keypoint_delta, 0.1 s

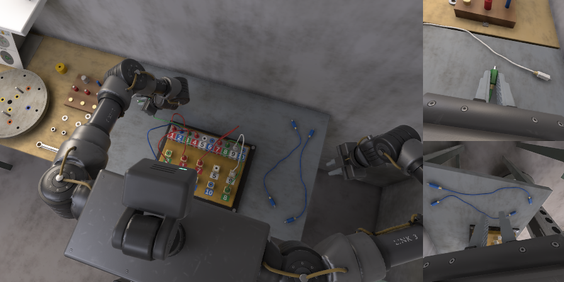R 368 1040 226, -30 95 -3, 12 0 -99, 21. L -347 1202 560, -66 70 29, 40 -1 92, 13. Base. Camera 1238, -4 95 30, 100 4 0

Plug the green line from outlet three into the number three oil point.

R500500500 L491476497508515479519514503 B500500500
